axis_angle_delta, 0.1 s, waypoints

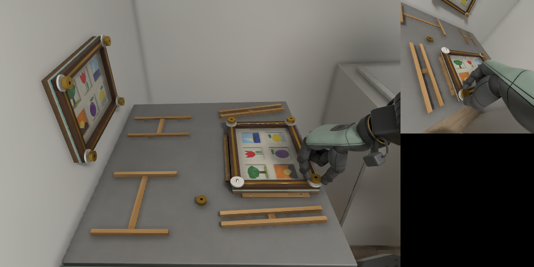R 378 260 831, 2 0 -100, 100 -6 2, 4, tips 10 40 148, 28 73 150, 8 54 84, -14 50 75. Base. Camera 186 765 1306, 63 -52 -58, -66 -75 -4

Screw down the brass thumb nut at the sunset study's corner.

position: 0.0 -0.1 0.1; rotation: -0.27 -0.45 -0.85 0.8; gripper: 0.0; thumb: 1.1 0.6 -0.2; index: -0.5 -0.6 -0.2; middle: 0.0 0.0 -0.2; ring: 0.0 0.0 -0.1
base: 0.0 0.0 0.0
